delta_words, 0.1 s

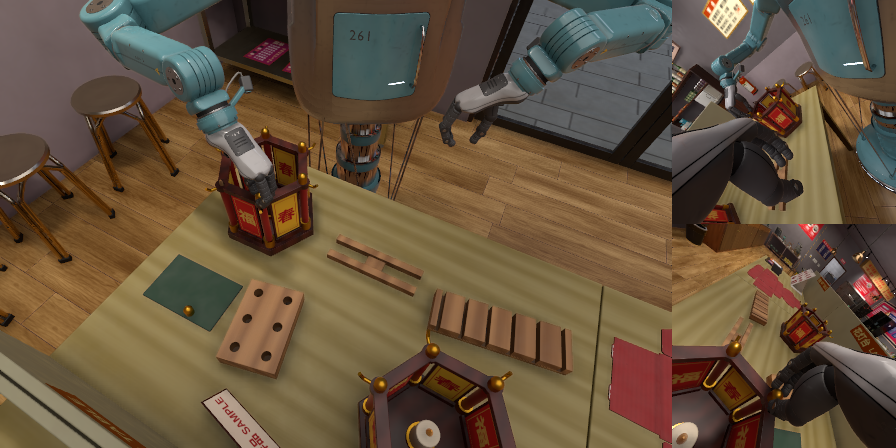R -127 513 450, 0 100 -1, 66 -1 -75, 12, tips 15 31 124, 24 58 126, 7 58 125. L 259 467 566, 0 100 0, 100 0 5, 30, tips 15 -25 125, 24 -69 125, 7 -69 125. Base. Camera 1500, 2 80 60, 100 -3 0

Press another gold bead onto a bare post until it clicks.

R up 1 tipaway 0 open 4t500498500i500503500m500503500 L right 0 open 1t500500500i500499500m500499500
